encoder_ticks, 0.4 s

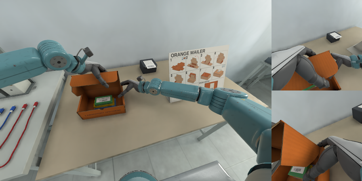R joints 65 38 -77 91 60 -17 90, 582 -22 83, -2 93 -37, 97 -6 -22, 96, tips 15 -13 123, 21 106 124, 4 106 125. L joints 101 34 -90 98 79 -54 78, 556 28 196, -21 -52 -83, -98 6 21, 86, tips 15 5 124, 22 -94 125, 5 -98 125. Torso joints 260. Base. Head -14 47. Camera 164 -20 514, 66 -17 -73, -25 -97 0
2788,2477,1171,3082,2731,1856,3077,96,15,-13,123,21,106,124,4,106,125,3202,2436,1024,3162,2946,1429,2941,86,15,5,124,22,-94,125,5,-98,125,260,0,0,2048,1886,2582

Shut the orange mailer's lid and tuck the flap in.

2789,2476,1171,3083,2731,1856,3077,96,15,-13,123,21,106,124,4,107,125,3188,2409,1026,3099,3007,1406,2892,19,18,-43,119,20,-63,123,4,-78,124,259,0,0,2048,1884,2582
